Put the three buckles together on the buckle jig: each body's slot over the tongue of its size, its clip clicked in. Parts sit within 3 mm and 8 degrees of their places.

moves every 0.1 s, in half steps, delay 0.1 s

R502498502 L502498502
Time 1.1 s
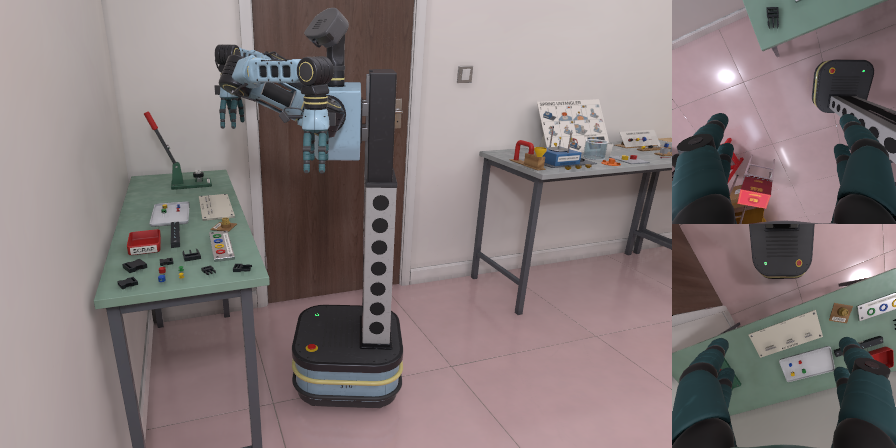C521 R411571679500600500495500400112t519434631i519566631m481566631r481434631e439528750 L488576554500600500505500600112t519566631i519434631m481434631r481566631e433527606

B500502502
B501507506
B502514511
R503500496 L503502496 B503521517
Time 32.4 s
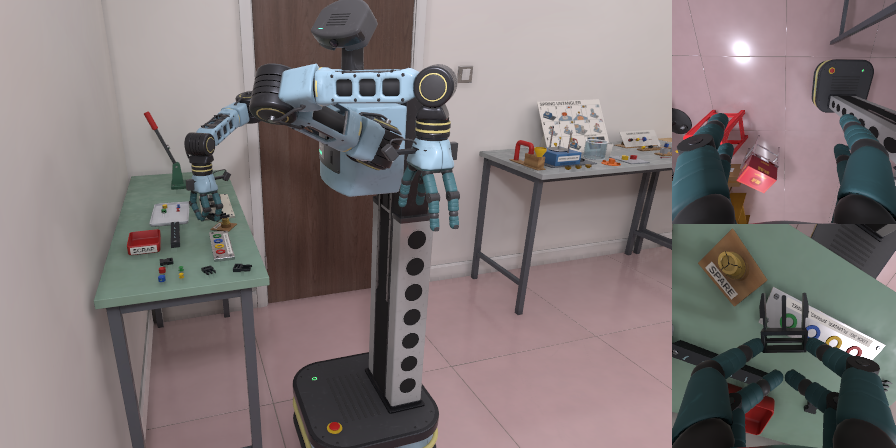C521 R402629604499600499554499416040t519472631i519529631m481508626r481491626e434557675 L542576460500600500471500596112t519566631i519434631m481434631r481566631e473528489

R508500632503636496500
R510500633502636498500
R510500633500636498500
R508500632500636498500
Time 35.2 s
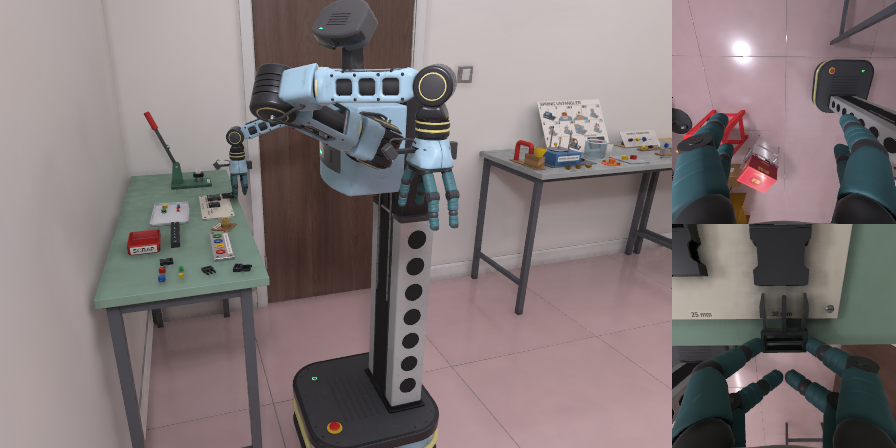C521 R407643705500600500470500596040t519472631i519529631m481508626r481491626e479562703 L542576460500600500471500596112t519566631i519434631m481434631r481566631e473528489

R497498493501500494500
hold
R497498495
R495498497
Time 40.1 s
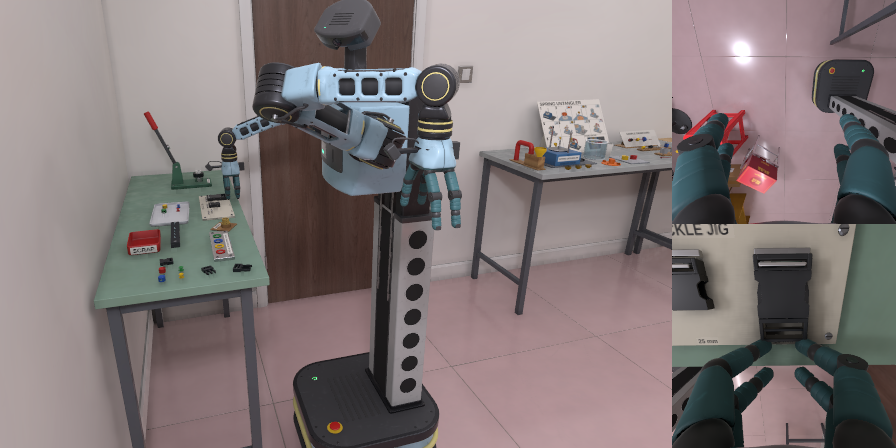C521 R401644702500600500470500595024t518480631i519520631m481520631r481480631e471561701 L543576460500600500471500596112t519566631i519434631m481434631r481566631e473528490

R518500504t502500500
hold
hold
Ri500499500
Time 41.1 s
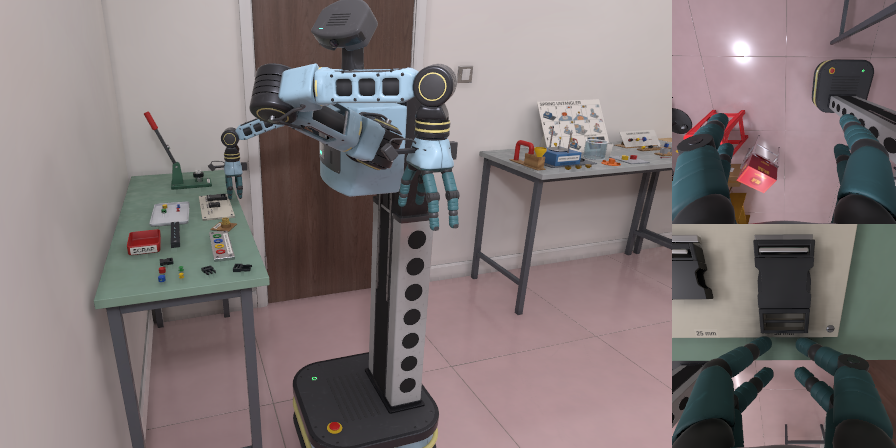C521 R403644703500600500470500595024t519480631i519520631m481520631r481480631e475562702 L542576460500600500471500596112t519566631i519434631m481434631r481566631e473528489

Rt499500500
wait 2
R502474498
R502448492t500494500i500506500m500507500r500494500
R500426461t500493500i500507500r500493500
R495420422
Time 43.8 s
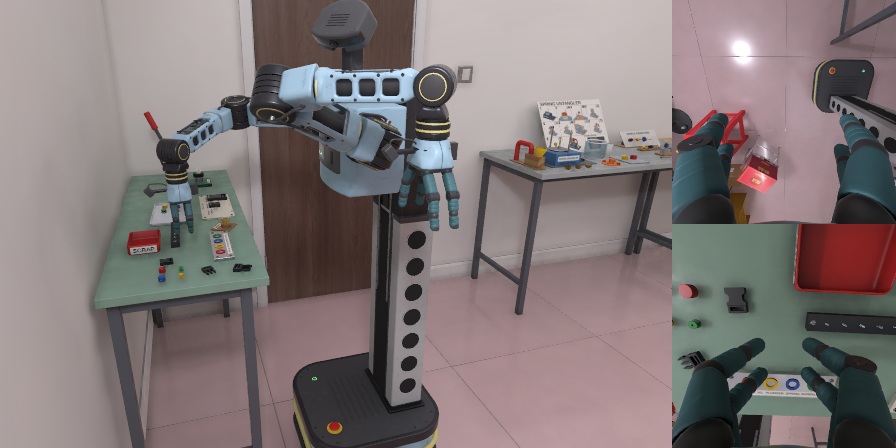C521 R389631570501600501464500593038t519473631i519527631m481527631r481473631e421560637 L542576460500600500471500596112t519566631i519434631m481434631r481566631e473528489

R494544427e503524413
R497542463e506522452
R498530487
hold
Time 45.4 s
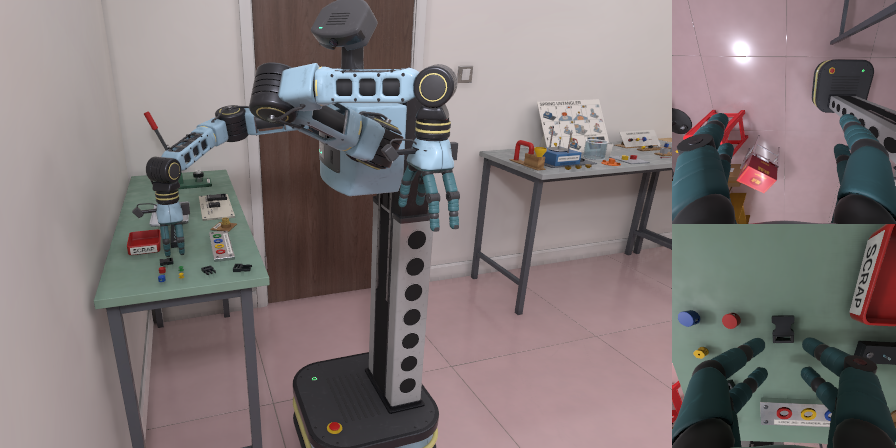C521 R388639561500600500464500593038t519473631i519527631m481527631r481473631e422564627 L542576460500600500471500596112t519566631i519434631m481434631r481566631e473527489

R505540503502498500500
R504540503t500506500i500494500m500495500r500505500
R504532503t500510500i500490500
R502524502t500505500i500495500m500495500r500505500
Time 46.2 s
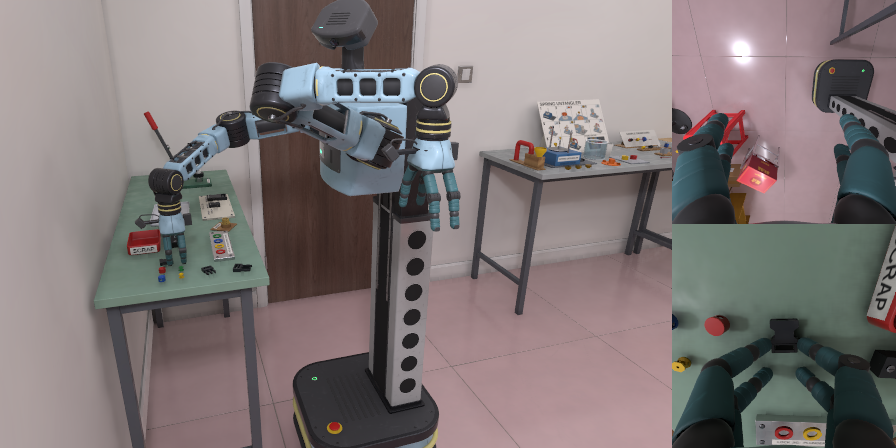C521 R389646561500600501464499593026t519480631i519522631m481519631r481480631e423568625 L543576460500600500471500596112t519566631i519434631m481434631r481566631e473527489

R502506502500500500500t500510496i500482494m500486494r500513495
R502502502t500513496i500479492m500482493r500518493
R502478502m500487495
R502450509498494500500t500512496i500479492
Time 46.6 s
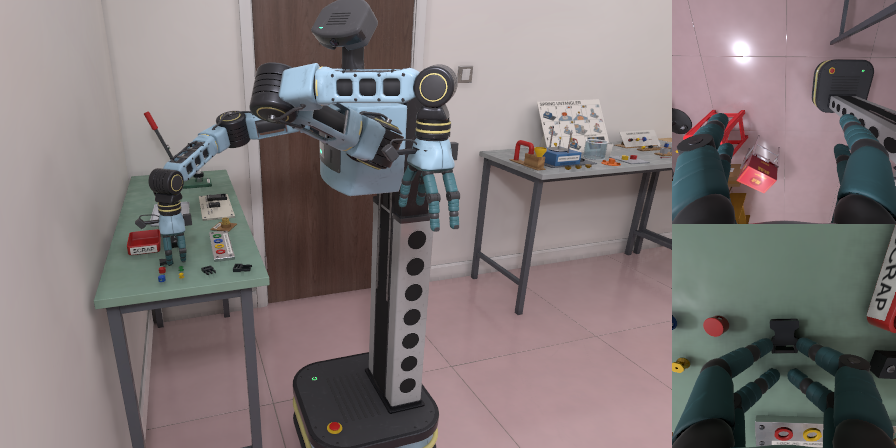C521 R389646561500600501464499593023t519482630i519520631m481506626r481493626e423568625 L542576460500600500471500596112t519566631i519434631m481434631r481566631e473527489

R501418537498468500500r500505498e489452547
R500404573500438500500
R501420606500406500500
R501444627500384498500
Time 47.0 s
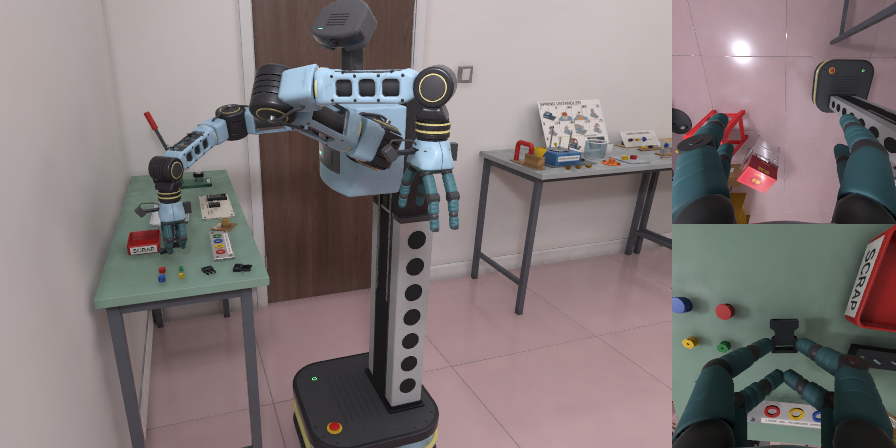C521 R388633569499600500440499580022t519481630i519520631m481506626r481493626e421560637 L542576459500600500471500596112t519566631i519434631m481434631r481566631e473528489

R499470636500370498500
R498484640502364498500e525490617
R500494643502362498500e532492613
R500498643502362498500e540492606
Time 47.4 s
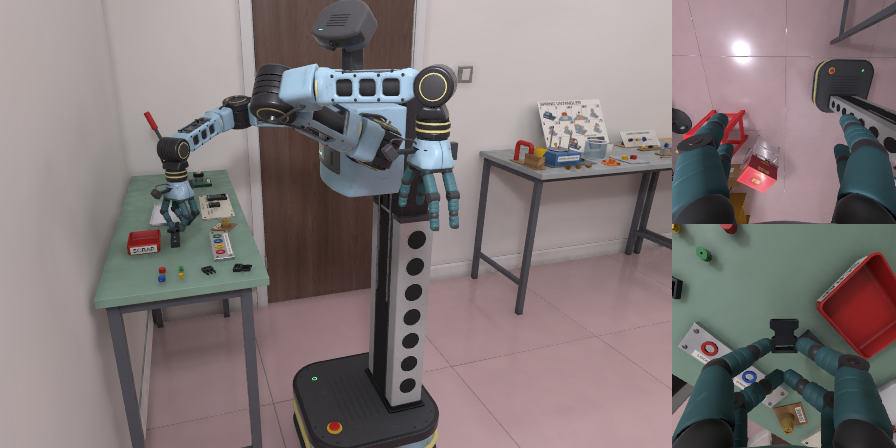C521 R388629591499600500402499520022t519481630i519520631m481506626r481493626e425558657 L542576460500600500471500596112t519566631i519434631m481434631r481566631e473527489

R500498643502362498500e547496603
R500500643502362498500e554498599
R500498643500360498500e559500593
R500500643500360498500e562500586
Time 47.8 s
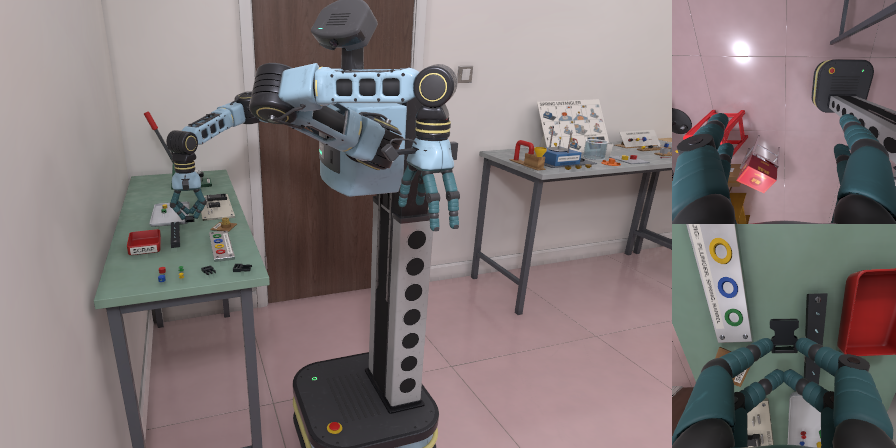C521 R388629611499600500411499455022t519481630i519520631m481506626r481493626e433557673 L542576460500600500471500596112t519566631i519434631m481434631r481566631e473528489

R500500643502362498500
R500500643502362498500
R499504645502362498500
R499512645502368500500
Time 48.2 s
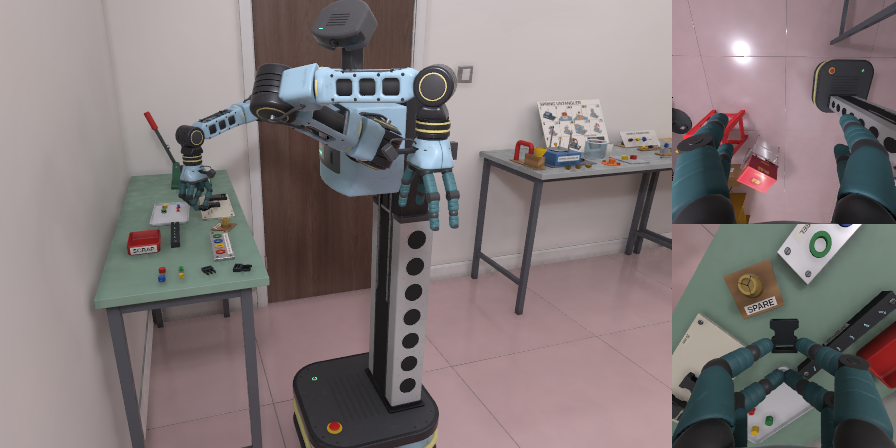C521 R387629636500600500476500403022t519481630i519520631m481506626r481493626e443558686 L542576460500600500471500596112t519566631i519434631m481434631r481566631e473528489

R502528633502392500500
R501542615502422500500
R503550576502454500500
R502550541
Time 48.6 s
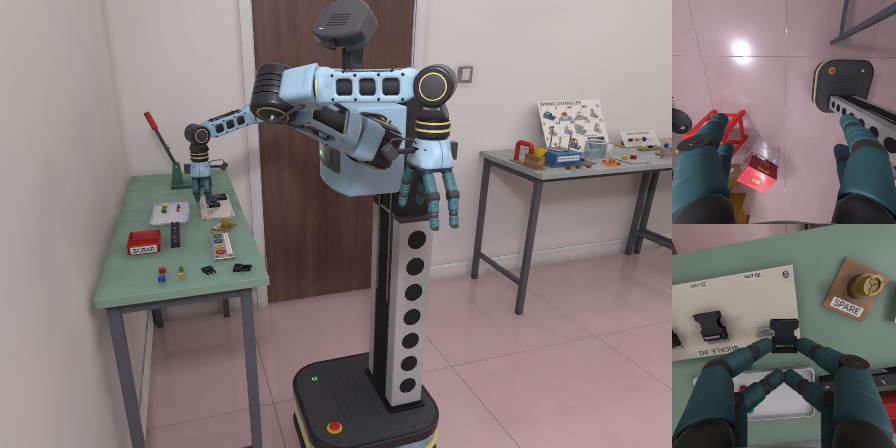C521 R387635655500600500526500404022t519481630i519520631m481506626r481493626e451560692 L542576460500600500471500596112t519566631i519434631m481434631r481566631e473528489

R501534515
R502518502
hold
R502500500500500500500
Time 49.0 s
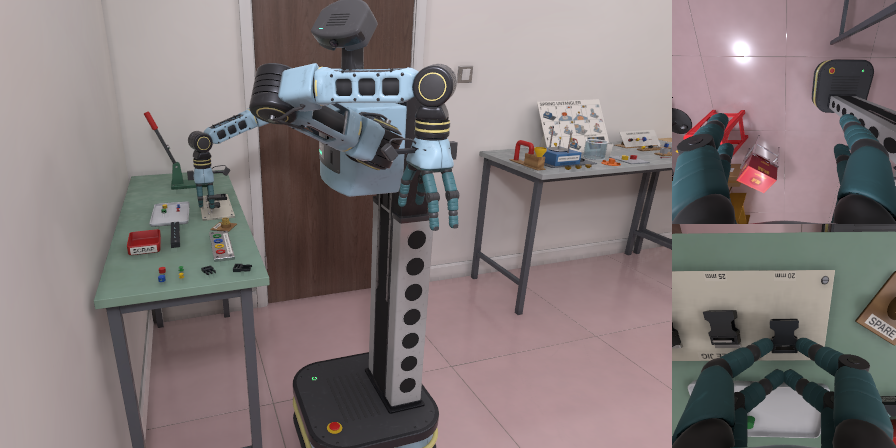C521 R387639657500600500530500405022t519481630i519520631m481506626r481493626e451561692 L542576460500600500471500596112t519566631i519434631m481434631r481566631e473528489

hold
hold
hold
R502500498
R502502498500502500500
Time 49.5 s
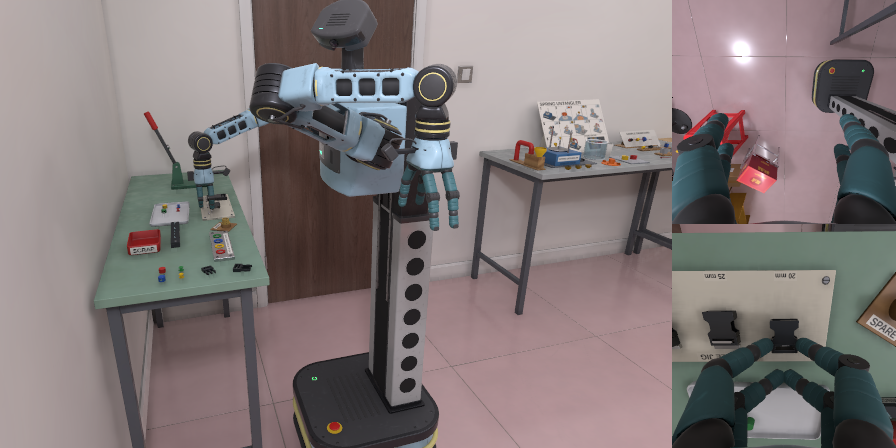C521 R387640657500600500530500405022t519481630i519520631m481506626r481493626e451561692 L542576460500600500471500596112t519566631i519434631m481434631r481566631e473528489

R502508498
R502512498
R502516500
R502518500
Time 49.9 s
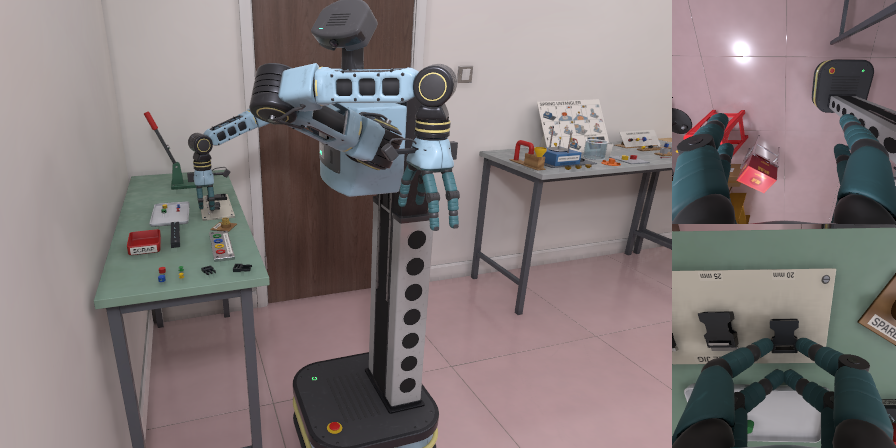C521 R387642657500600500529500404022t519481630i519520631m481506626r481493626e451561691 L542576460500600500471500596112t519566631i519434631m481434631r481566631e473528489

R502518500
R502514498
R502508498
hold
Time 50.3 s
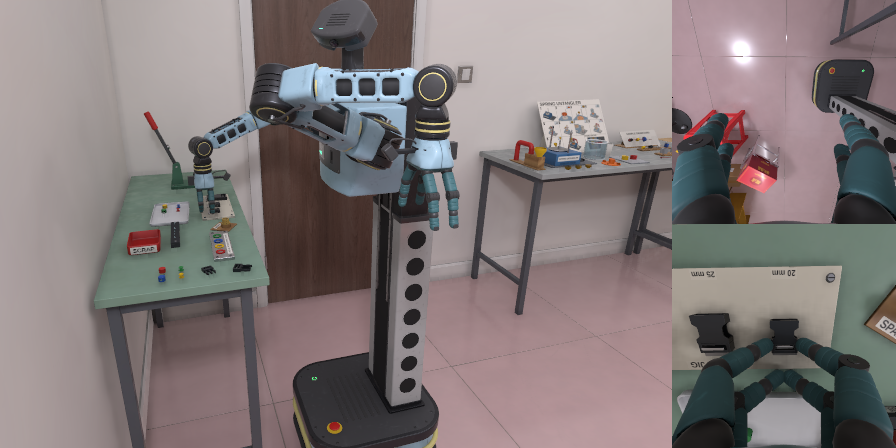C521 R387644657500600500529500404022t519481630i519520631m481506626r481493626e450562691 L542576460500600500471500596112t519566631i519434631m481434631r481566631e473528489

hold
R502500500
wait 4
R502500498
hold
hold
hold
Rt500506498i500490497m500498499r500502499
Rt500501500i500501500m500501500r500501500
Rt500498500i500502500m500502500r500498500
Rt500496500i500504500m500504500r500496500
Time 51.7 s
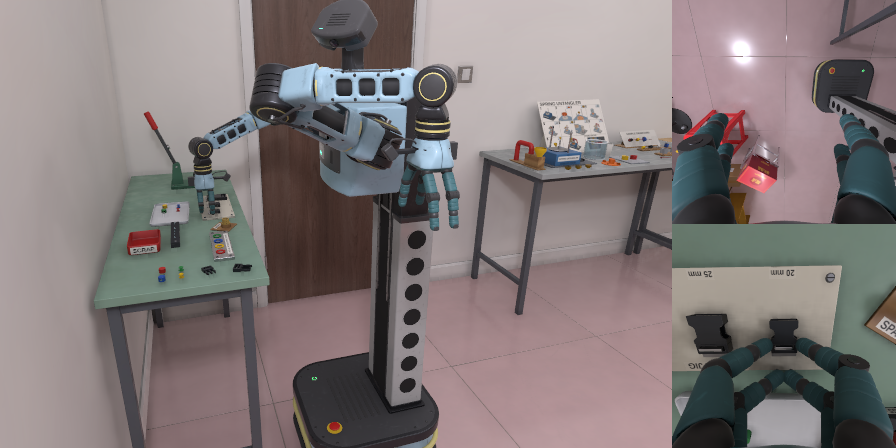C521 R387644657500600500529500404025t519480631i519521631m481507626r481493627e450562691 L542576460500600500471500596112t519566631i519434631m481434631r481566631e473528489

Rt500492500i500507500m500512502r500488502
Rt500491500i500509500m500515503r500485503
R502498500t500492501i500509501m500514504r500486504
Rt500494501i500507501m500510503r500490503
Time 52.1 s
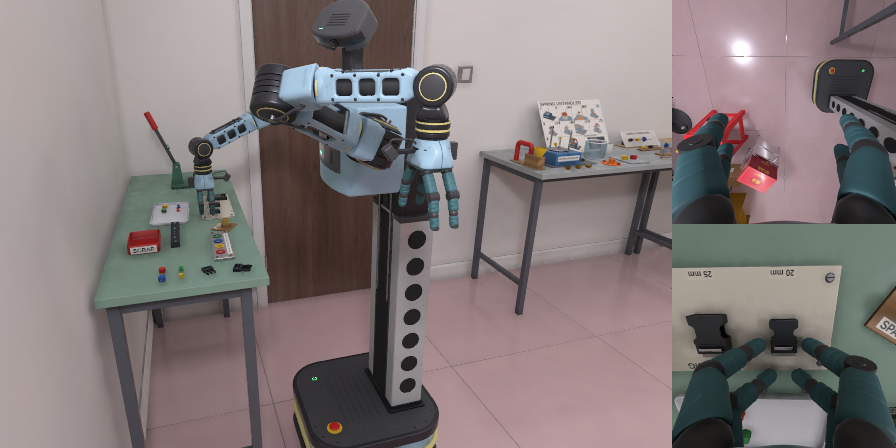C521 R387644657500600500529500404043t519471631i519529631m481522630r481478630e450562691 L542576460500600500471500596112t519566631i519434631m481434631r481566631e473528489

Ri500505501m500506502
R502498500t500501500i500499500m500504501r500496501
R502482498t500505499i500493499m500496499r500504499
R502458498t500510498i500485497m500488497r500512497
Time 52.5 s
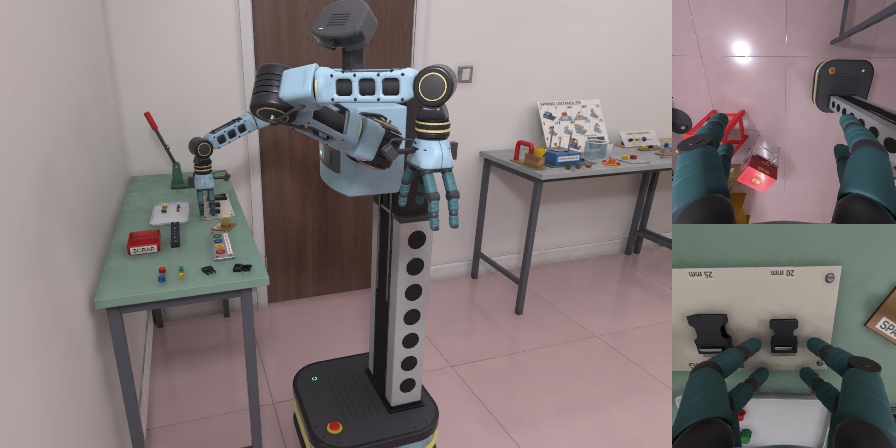C521 R387644657500600500529500404043t519471631i519530631m481525631r481475631e450562691 L542576460500600500471500596112t519566631i519434631m481434631r481566631e473528489

R507434475500506500500t500514496i500479494m500479493r500521493
R515422434500518500500t500513497i500481495e493480496
R526430389500532500500t500497502i500506502m500509503r500491503e473482482
R534450354500546500500i500512504m500516505r500484505e452484466
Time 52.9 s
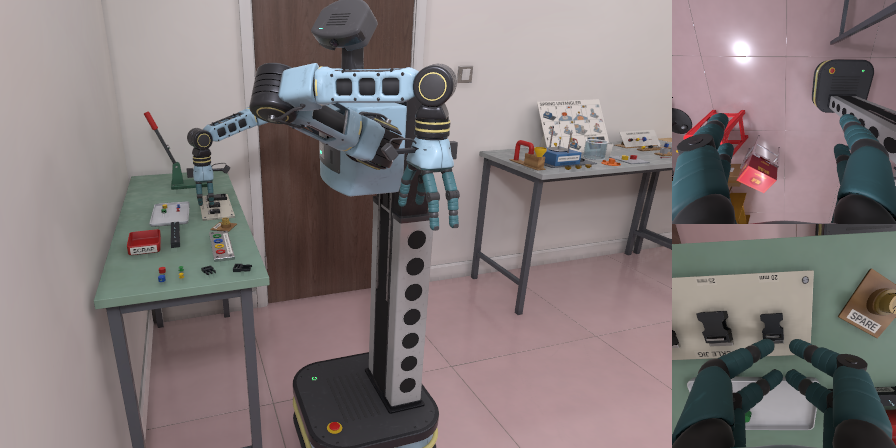C521 R389632646500600500518500402019t519481630i519515628m481513628r481487628e450559691 L542576460500600500471500596112t519566631i519434631m481434631r481566631e473527489

R540472333500556500500e439490447
R541488325500562500500e426488430
R544496321500566500500
R545498319498566500500
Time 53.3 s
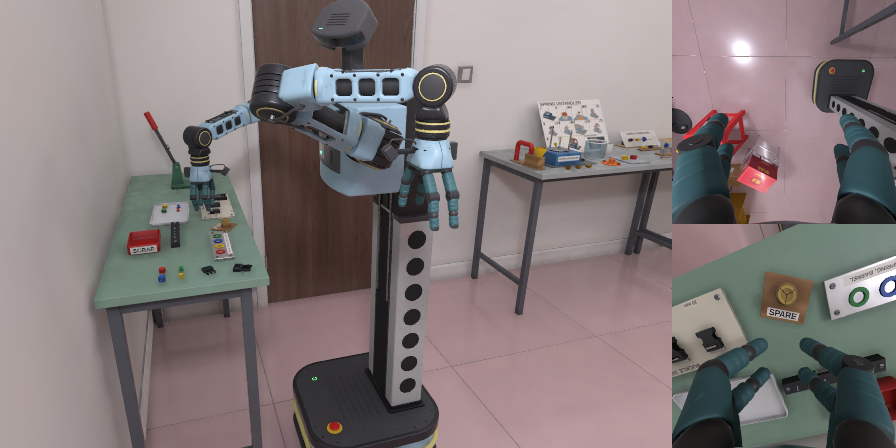C521 R395630618500600501484501401033t519475631i519525631m481525631r481475631e439557681 L542576460500600500471500596112t519566631i519434631m481434631r481566631e473528489

R545498319498566500500
R545500317498566500500
R545500317498566500500e435504365
R545502317498566502500e446502352
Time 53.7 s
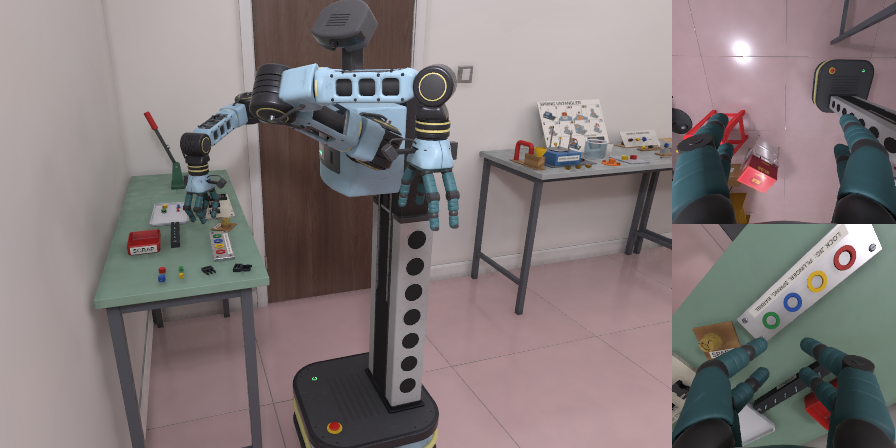C521 R401629593500600502454502411033t519475631i519525631m481525631r481475631e427558662 L542576460500600500471500596112t519566631i519434631m481434631r481566631e473528489

R545502319498566502500e458506345
R544506321498564502500e475510342
R541514335496554501500e488516347
R537528356496538501500
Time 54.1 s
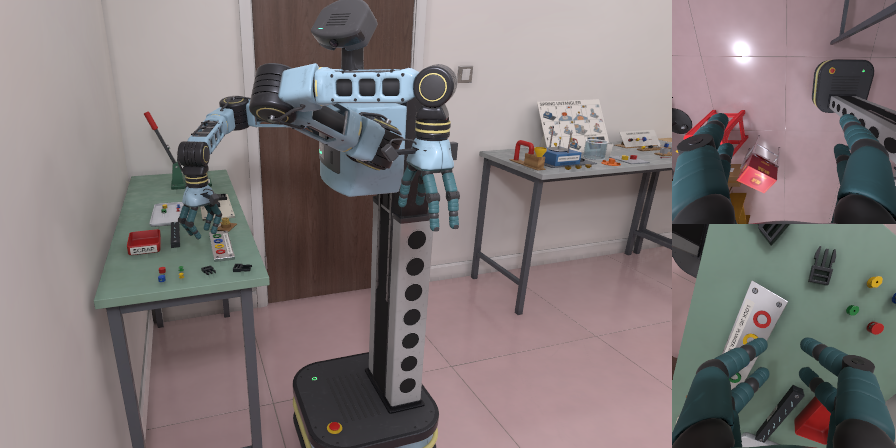C521 R409631561500600502424501435033t519475631i519525631m481525631r481475631e421559637 L542576459500600500471500596112t519566631i519434631m481434631r481566631e473528489

R527540395496524501500
R517546438
R507542473
hold
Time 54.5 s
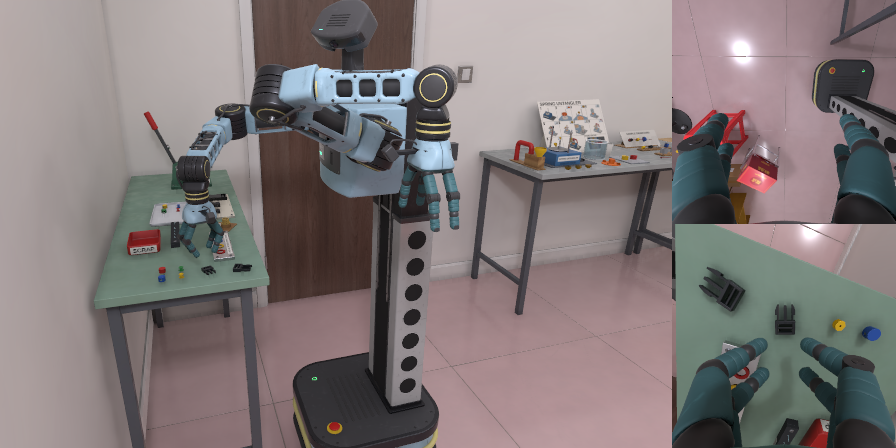C521 R411637550500600501420501441033t519475631i519525631m481525631r481475631e422563624 L542576459500600500471500596112t519566631i519434631m481434631r481566631e473528489

hold
hold
hold
hold
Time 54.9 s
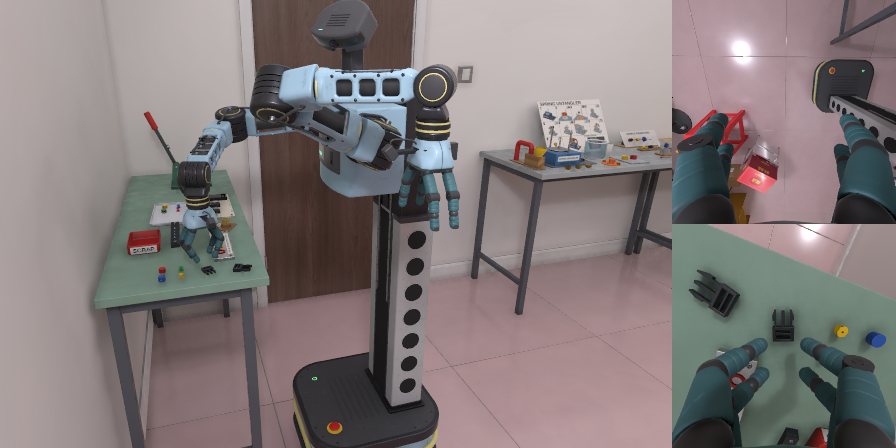C521 R411638550500600500420500441033t519475631i519525631m481525631r481475631e422564624 L542576459500600500471500596112t519566631i519434631m481434631r481566631e473528489

hold
hold
R501500504
R499498504
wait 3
R501514504
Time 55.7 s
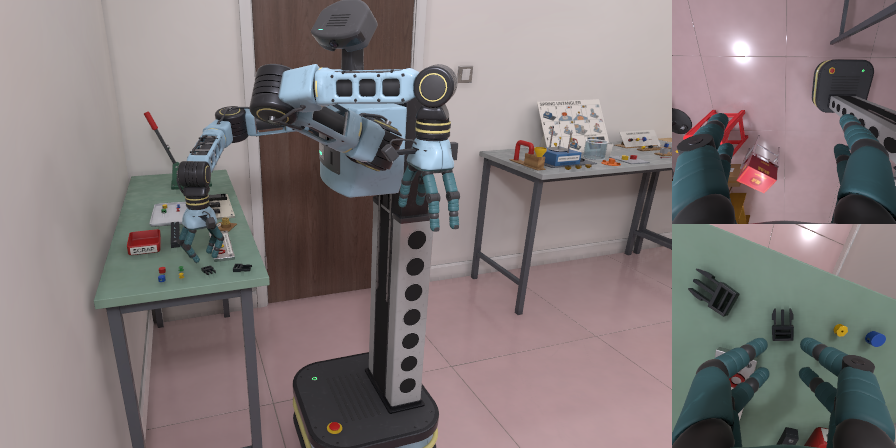C521 R411638550500600500420500441033t519475631i519525631m481525631r481475631e422564624 L542576459500600500471500596112t519566631i519434631m481434631r481566631e473528489

R503528507
R503540507
R503540505t500506500i500495500m500495500r500505500
R502532502500500500500
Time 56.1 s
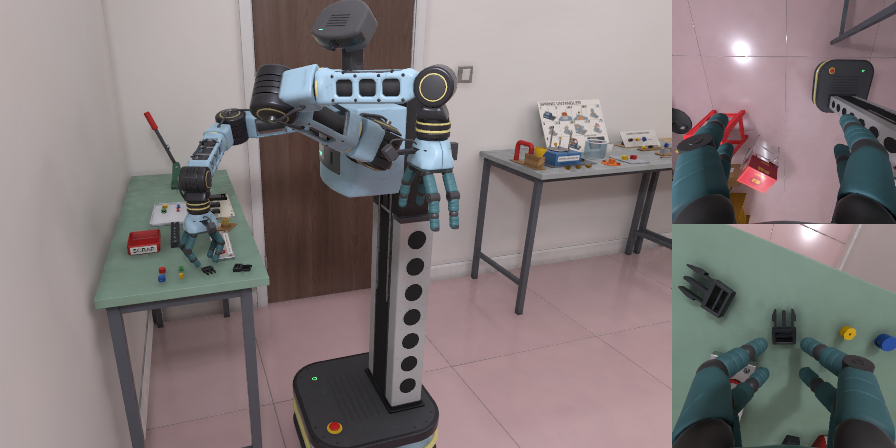C521 R411644551500600500420500441032t519476631i519524631m481524631r481476631e423567624 L542576460500600500471500596112t519566631i519434631m481434631r481566631e473528489

R502524502t500506500i500495500r500505500
Rt500504500i500495500m500495500r500505500
Rt500503499i500496499m500497499r500504499
Rt500508497i500488496m500490497r500510496
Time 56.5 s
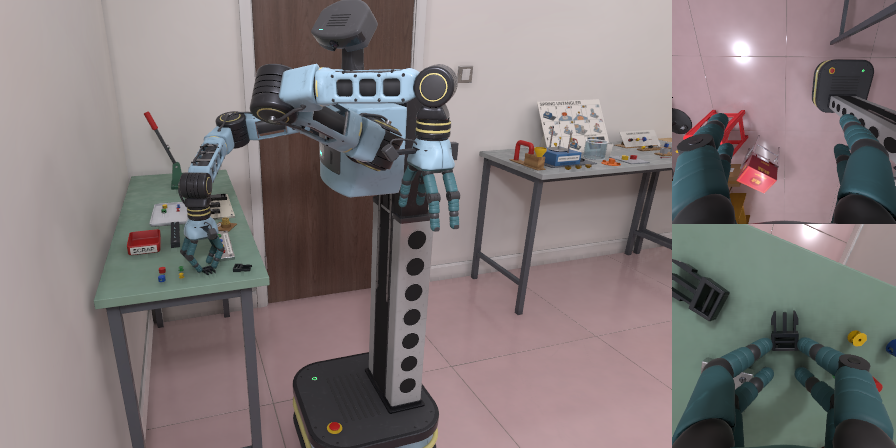C521 R411646551500600500420500441025t519481631i519522631m481518630r481482631e423568623 L543576460500600500471500596112t519566631i519434631m481434631r481566631e473528489

Rt500512495i500480493m500484494r500516493
Rt500513495i500479492m500484494r500516493
R502500502t500513495i500479492
R502478502r500506498
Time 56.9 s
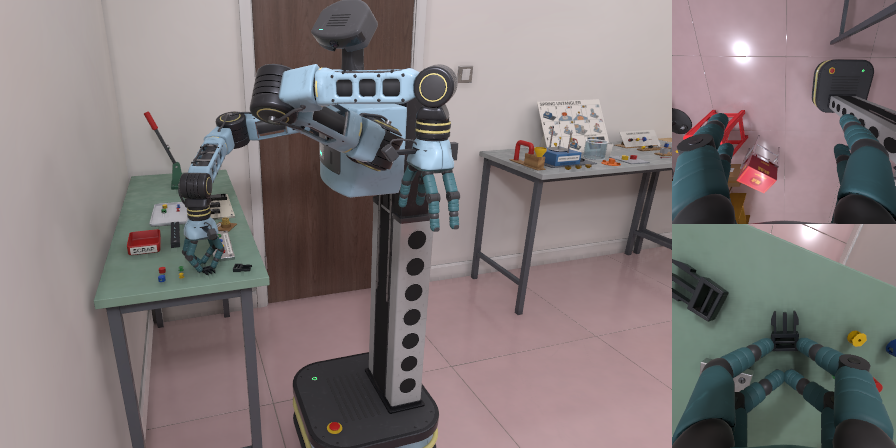C521 R411646551500600500420500441022t519482630i519521631m481506627r481494626e423568623 L542576460500600500471500596112t519566631i519434631m481434631r481566631e473528489

R502452509500502500500r500505498e496474511
R501420537500514500500e490452541
R501406574500530500500
R501420618500552500500
